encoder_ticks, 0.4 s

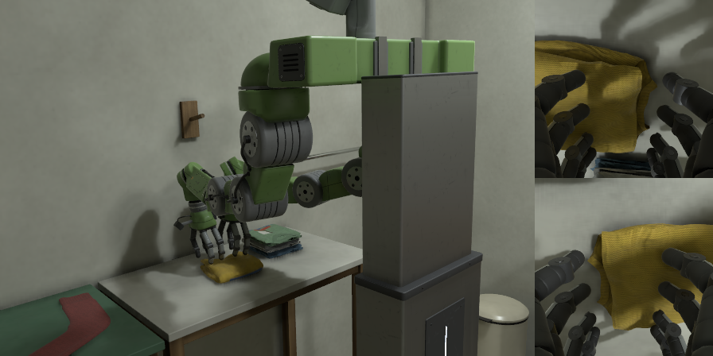R joints -12 31 29 42 140 131 -28, 609 -52 47, -7 12 -99, -99 10 8, 71, tips 19 -44 146, 18 43 147, -18 43 147, -18 -43 147. L joints -14 34 34 27 49 -122 -129, 619 34 47, -8 -11 -99, 99 -10 -7, 71, tips 18 43 147, 18 -44 147, -18 -43 147, -18 43 147. Torso joints 684. Base. Camera -649 823 579, 76 -62 -20, -64 -77 -4
1912,2396,2380,2524,3646,3536,1733,71,19,-44,146,18,43,147,-18,43,147,-18,-43,147,1891,2438,2438,2358,2610,657,584,71,18,43,147,18,-44,147,-18,-43,147,-18,43,147,684,0,0,2048

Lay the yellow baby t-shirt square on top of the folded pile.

1914,2425,2358,2503,3655,3525,1737,71,19,-44,147,18,44,147,-18,43,147,-18,-43,147,1893,2469,2411,2340,2605,667,578,71,18,44,147,18,-44,147,-18,-43,147,-18,43,147,684,0,0,2048
